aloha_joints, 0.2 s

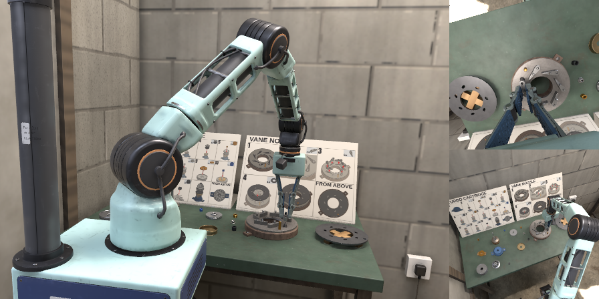R joints 48 43 26 90 -23 51 -12, 504 -280 76, 0 -1 -100, 5 100 -1, 11. Torso joints 372. Base. Camera -579 -229 452, 98 14 -17, 14 -99 4
[0.838, 0.755, 0.447, 1.573, -0.397, 0.896, -0.202, 0.08, 0.372, 0.000, 0.000, 0.000]

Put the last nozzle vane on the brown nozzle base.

[0.839, 0.759, 0.446, 1.577, -0.399, 0.885, -0.204, 0.05, 0.372, 0.000, 0.000, 0.000]
